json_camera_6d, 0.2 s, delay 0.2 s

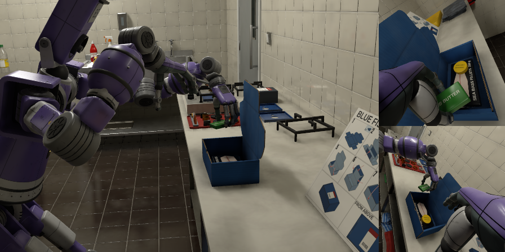R -44 -77 1153, 15 90 40, 63 -40 66, 96, tips 15 -17 120, 21 110 121, 4 111 123, -13 112 119. L 127 -14 1518, 4 96 28, -49 -23 84, 40, tips 15 -17 124, 21 -71 125, 4 -71 125, -12 -71 121. Base. Camera 1420, -4 -96 -28
{"right": {"position": [-0.044, -0.077, 1.153], "rotation": [-0.761, -0.151, 0.631, 0.630, -0.404, 0.663], "gripper": 0.096, "thumb": [0.015, -0.017, 0.120], "index": [0.021, 0.110, 0.121], "middle": [0.004, 0.111, 0.123], "ring": [-0.013, 0.112, 0.119]}, "left": {"position": [0.127, -0.014, 1.518], "rotation": [-0.872, 0.169, -0.460, -0.489, -0.228, 0.842], "gripper": 0.040, "thumb": [0.015, -0.017, 0.124], "index": [0.021, -0.071, 0.125], "middle": [0.004, -0.071, 0.125], "ring": [-0.012, -0.071, 0.121]}, "base": [0.000, 0.000, 0.000]}

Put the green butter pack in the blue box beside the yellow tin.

{"right": {"position": [-0.044, -0.077, 1.153], "rotation": [-0.761, -0.152, 0.631, 0.630, -0.404, 0.663], "gripper": 0.096, "thumb": [0.015, -0.016, 0.121], "index": [0.021, 0.110, 0.121], "middle": [0.004, 0.111, 0.123], "ring": [-0.013, 0.112, 0.119]}, "left": {"position": [0.135, 0.017, 1.458], "rotation": [-0.973, 0.101, -0.208, -0.228, -0.262, 0.938], "gripper": 0.025, "thumb": [0.016, -0.030, 0.122], "index": [0.021, -0.064, 0.123], "middle": [0.004, -0.067, 0.124], "ring": [-0.013, -0.069, 0.122]}, "base": [0.000, 0.000, 0.000]}
